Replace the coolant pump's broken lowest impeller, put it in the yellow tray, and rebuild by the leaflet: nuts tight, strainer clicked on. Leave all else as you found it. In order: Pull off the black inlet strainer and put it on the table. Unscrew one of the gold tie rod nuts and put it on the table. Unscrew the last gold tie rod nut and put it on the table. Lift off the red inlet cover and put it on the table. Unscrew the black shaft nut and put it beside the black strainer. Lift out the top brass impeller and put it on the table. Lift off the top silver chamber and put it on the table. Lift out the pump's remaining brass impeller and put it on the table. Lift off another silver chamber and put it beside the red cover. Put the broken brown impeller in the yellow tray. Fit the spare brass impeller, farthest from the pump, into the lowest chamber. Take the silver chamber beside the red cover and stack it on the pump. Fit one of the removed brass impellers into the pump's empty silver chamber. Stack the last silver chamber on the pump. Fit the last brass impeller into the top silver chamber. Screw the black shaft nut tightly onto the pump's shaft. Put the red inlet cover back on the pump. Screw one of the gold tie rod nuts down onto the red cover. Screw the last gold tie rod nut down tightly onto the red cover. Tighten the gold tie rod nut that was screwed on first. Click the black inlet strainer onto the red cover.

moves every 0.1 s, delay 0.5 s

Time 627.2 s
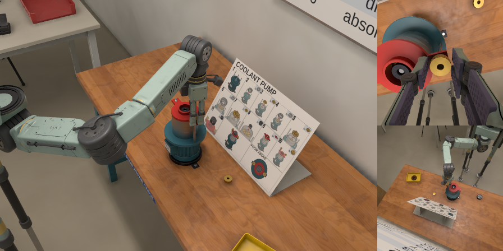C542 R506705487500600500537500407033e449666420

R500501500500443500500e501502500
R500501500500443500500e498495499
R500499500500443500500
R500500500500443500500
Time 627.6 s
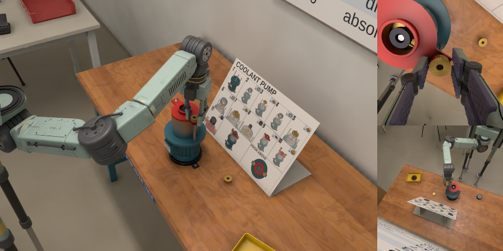C542 R506705487500600500595500468033e449667420

R500501500500443500500e499497500
R500500500500447500489
R500499500500468500500
R500500500500493500500
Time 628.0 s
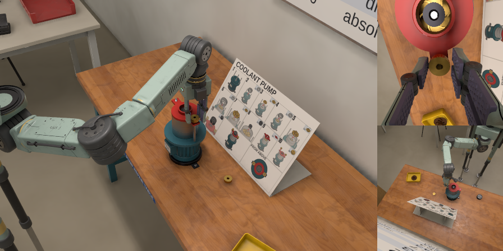C542 R506705487500600500586500551033e449666420

R500500500500523500500
R500500500500546500500e496489500
R500500500500555500500
R501500501500557500500
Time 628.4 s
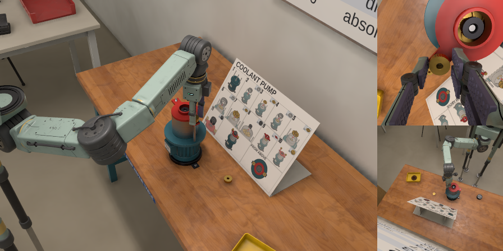C542 R506705487500600500524500597030e449666420

R501500501500556500500
R501500501500557500500
R501500501500556500500
R501500501500556500500
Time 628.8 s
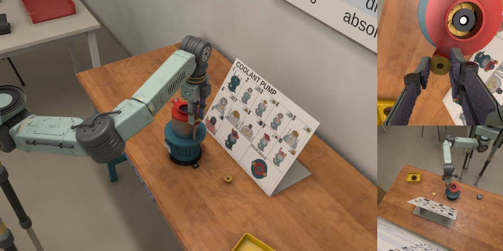C542 R506705487500600500563500578026e448665420

R501500501500556500500e498495501
R501500501500557500500e500498501
R501500501500556500500e500499501
R501500500500557500500e501502500
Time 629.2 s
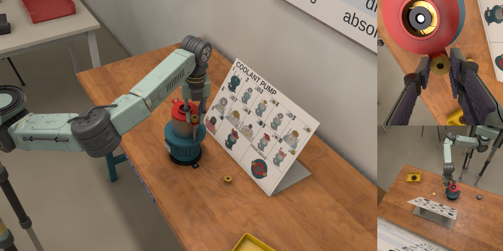C542 R506705487500600500600500502026e447660420

R501500500500557500500
R501500500500556500500e501502500
R501500500500558500500
R501500500499557500500e500498502
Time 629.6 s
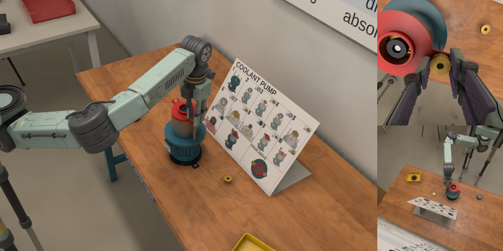C542 R506705487500600500568500426026e445657421

R501500500499556500500e502503501
R501500500500556500500
R501500500500557500500e500501500
R501500500499556500500e501502500
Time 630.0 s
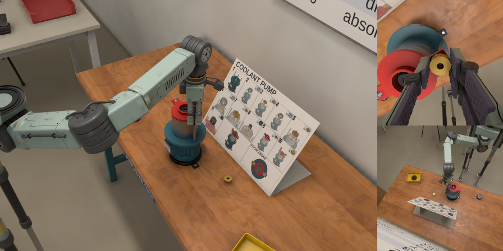C542 R506705487500600500487500401026e445657421

R500500500499556500500
R500500500500553500500
R500500500500533500500
hold
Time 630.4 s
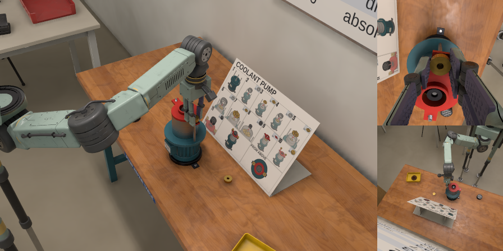C542 R506705487500600500416500445026e445656421

hold
R500500500500500500500
R500500500500500500511
hold
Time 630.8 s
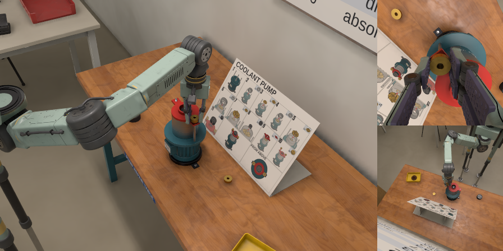C542 R506705487500600500402500521026e445655421

hold
hold
R500498500
R500489500
R501479500500498500508
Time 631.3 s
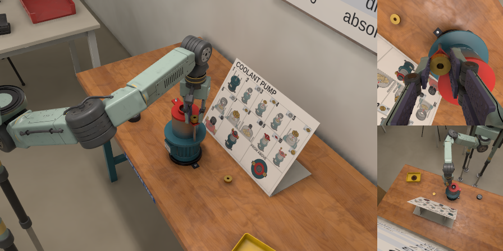C542 R506705487500600500403500525027e444654421

R503478498500488500500
R506484496500475500500
R510490493500462500500
R513495491500452500500
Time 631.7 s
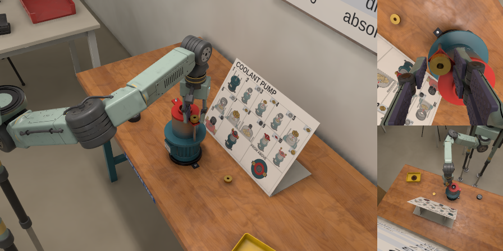C542 R506705487500600500403500524037e444654421

R513499491500449500500
R514502491500447500500
R514504491500448499500
R514506491500447499500
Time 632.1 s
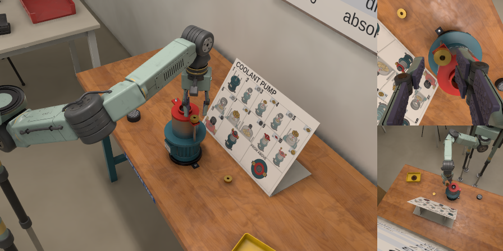C542 R507697486500600500400500506046e444652423

R513508491500448500500
R513510491500447500500
R513511491500448499500
R514512491500447499500
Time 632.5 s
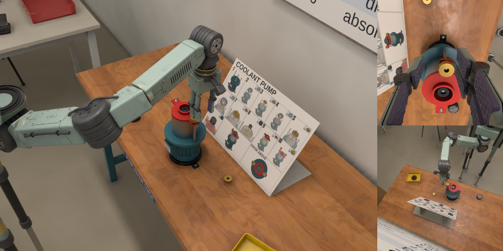C542 R513696482499600500424500435045e447657425

R514514491500447500500
R514517491500447500500
R513519491500448499500
R513522491500448499500
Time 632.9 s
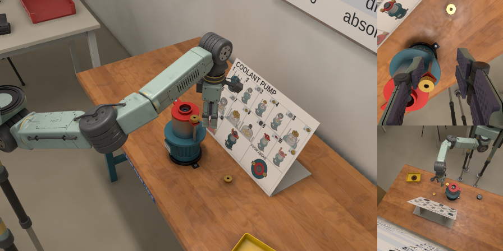C542 R519699478499600500493500400045e450662425

R513526490500448500500
R513532491500448500500
R513540491500450499500
R512546492500455499500
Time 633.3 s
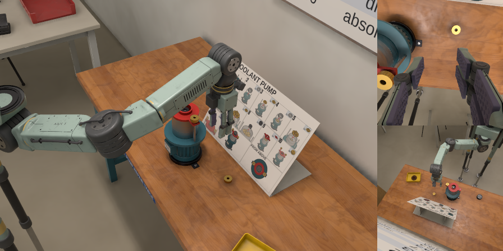C542 R525705474499600500568501427045e452668427

R508545494500468500500
R505541497500480500500
R502529499500491499500
R500519499500497499500
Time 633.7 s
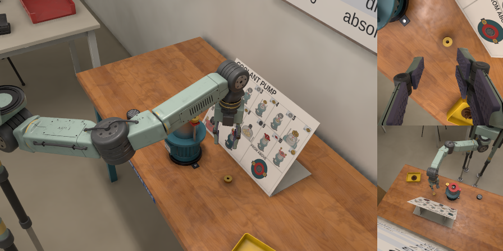C542 R531717470499600500600501498045e454675427

R500509499
R500502500500500500500
hold
hold
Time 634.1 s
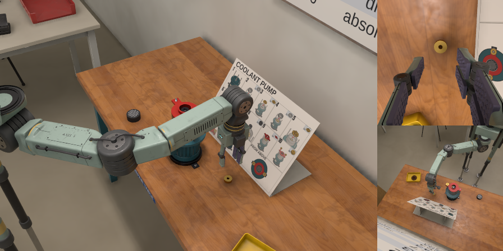C542 R535736467499600500588501547045e456685426

R500512500500500500491
R500524500
R500530500
R500527500
R500523500
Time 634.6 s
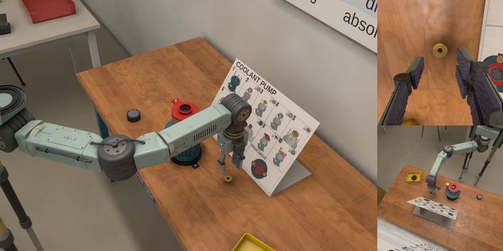C542 R535742467500600500587500549045e455687425

R500517500
R500508501
hold
R500500500
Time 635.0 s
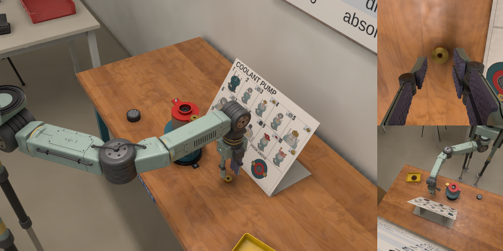C542 R535750467500600500587500549036e455692425

R500500500500500500481
hold
R500500500
hold
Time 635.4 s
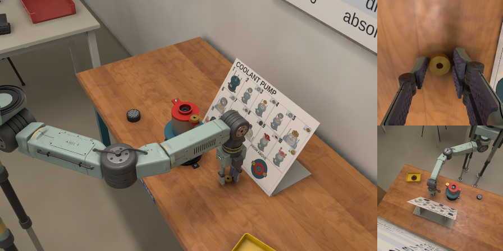C542 R535758467500600500587500549036e455695425

hold
hold
hold
hold
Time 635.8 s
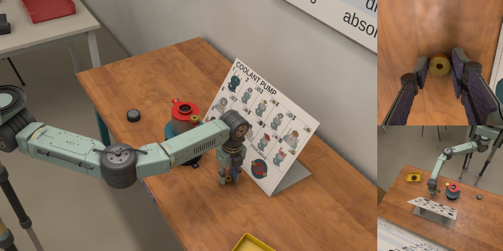C542 R535758467500600500587500549029e455695425

hold
hold
R500487500
R499472500e501489500
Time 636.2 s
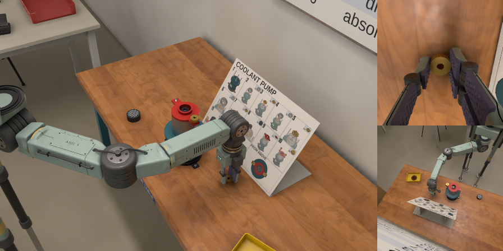C542 R535758467500600500587500549026e455695425

R498457501500498500500e501483501
R497450503500496500500
R495448506500493500500
R492449509500490501500
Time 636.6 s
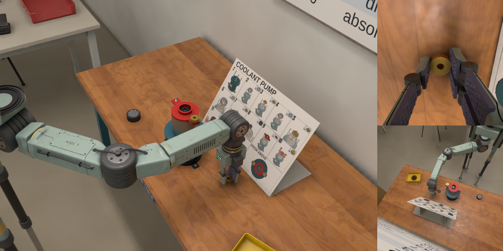C542 R535757467500600500587500549026e455695425

R489452511500486501500
R486452514500483500500
R483453518500479500500
R480456521500475500500e495469506
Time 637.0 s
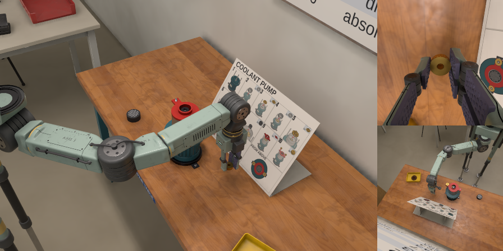C542 R534738468500600500585500553026e455688424

R477460524500471501500e494471507
R474463527500468501500
R472469530500465501500
R469473533500462500500
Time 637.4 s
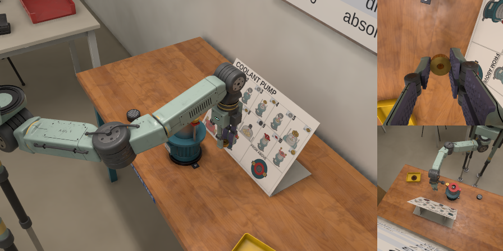C542 R529716474501600500570500571026e454677426

R468479534500460500500
R466485535500458501500
R465492537500456501500
R466500535500458501500
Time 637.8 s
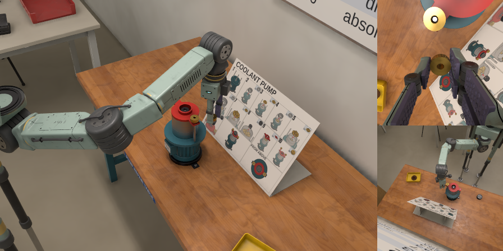C542 R518699485500600500531500595026e452666428

R470509530500463501500
R476517525500470501500e504505506
R486519515501482501500e500499499
R494515506501493500500e499499497
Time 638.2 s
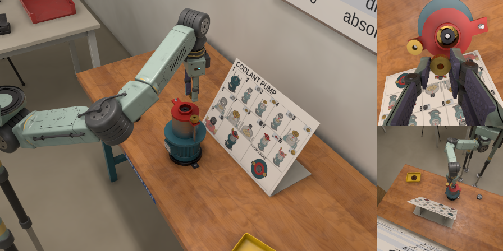C542 R503690500501600500468500595026e452662432

R499508501501498500500e500501498
hold
R500500500
hold
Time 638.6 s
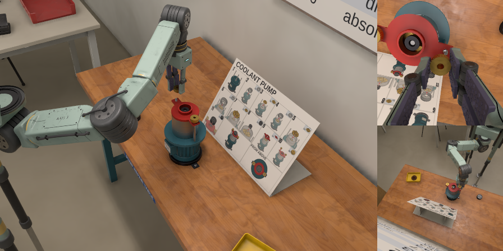C542 R491695513500600499425501567026e454664436

R500501500
R500504500
R500508500
R500510500
R500510500
R500509500
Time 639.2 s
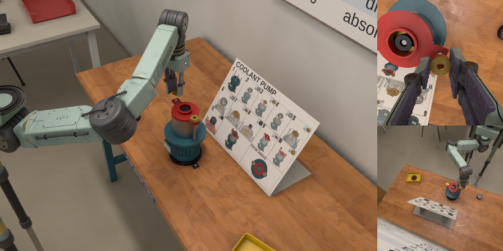C542 R490698513500600500423500564026e454664435

R500507500
R500504500
R500502500500504500500
R500502500500524500500
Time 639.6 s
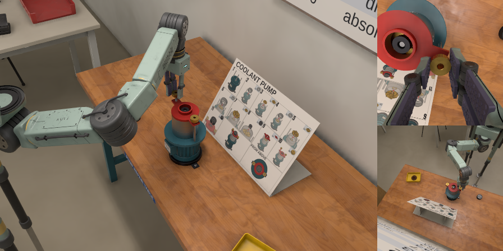C542 R490701513500600500423500564026e454665434

R500502500500545500500
R500502500500554500500
R500502500500556500500
R500502500500557500500
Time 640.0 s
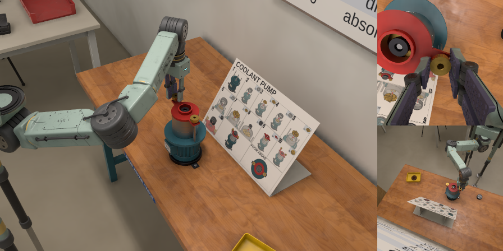C542 R490704513500600500423500564026e454667434

R500502500500556500500
R500502500500556500500e493484500
R500502500500557500500e496491501
R500502500500557500500e500499500
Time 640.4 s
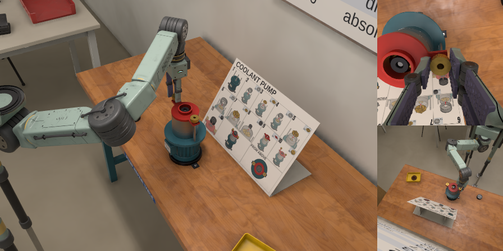C542 R490704513500600500469500595026e453663433

R500502500500556500500e500499500
R500502500500556500500e501502500
R501502500500556500500
R501502500500556500500e501502500
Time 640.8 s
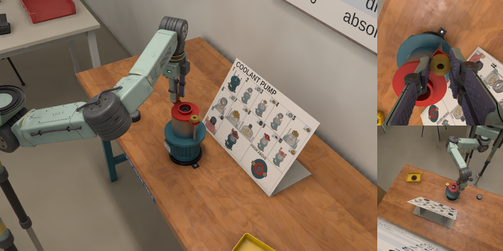C542 R490704514500600500552500586026e451657433

R501502500500557500500
R501502500500557500500e501503500
R501502500500556500500e501503500
R501501500500556500500e501501500
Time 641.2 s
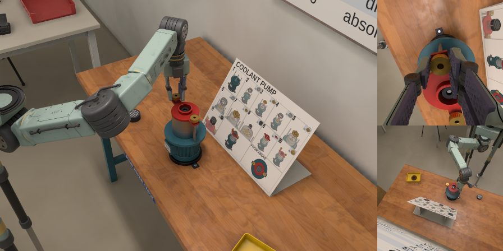C542 R490704514500600500599500517026e451657433

R501501500500556500500e501502499
R500501499500556500500
R500501499500555500500e500500500
R500501499500556500500
